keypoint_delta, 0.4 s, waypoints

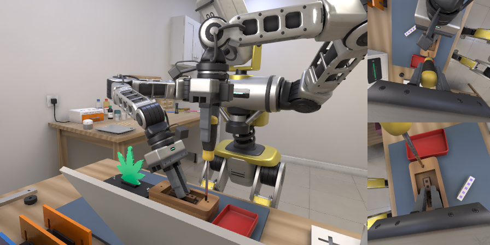R 6 266 492, 43 86 -26, -52 0 -86, 13. L 60 110 461, 0 100 0, 51 0 86, 29. Base. Camera 314, 1 18 98, 100 -3 0

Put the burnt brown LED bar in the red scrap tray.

R500488498493500489507500511 L500494499495500494505500510 B500500500
